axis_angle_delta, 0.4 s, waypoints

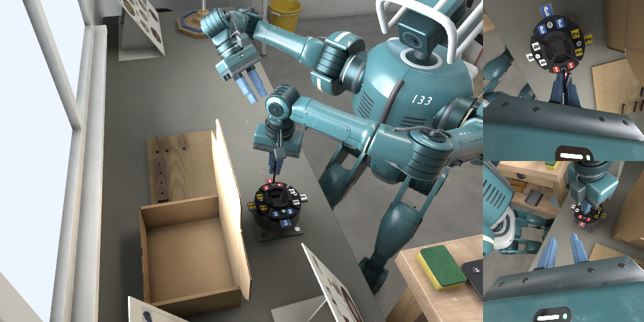R 337 -275 277, 0 71 -70, 100 0 0, 28. L 419 -138 162, 1 1 -100, 44 -90 0, 5. Base. Camera 985 250 878, -52 -47 -71, -68 74 2

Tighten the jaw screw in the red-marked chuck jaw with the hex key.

right position: 0.0 0.0 0.0
left position: 0.0 0.0 0.0; rotation: 0.01 0.01 -1.00 51.4; gripper: 0.0
base: 0.0 0.0 0.0
